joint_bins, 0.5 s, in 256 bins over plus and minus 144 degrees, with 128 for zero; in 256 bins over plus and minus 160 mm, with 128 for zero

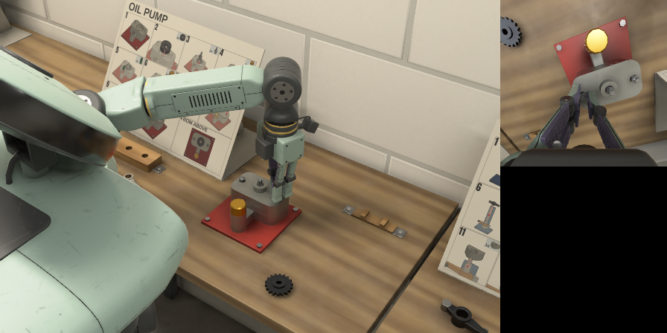R joints -57 105 73 110 70 100 -37, 664 -2 81, 0 0 -100, 33 94 0, 11. Torso joints 583. Base. Camera -171 -540 914, 64 46 -62, 59 -81 0

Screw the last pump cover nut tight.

128 128 128 128 128 128 183 0 127 128 128 128
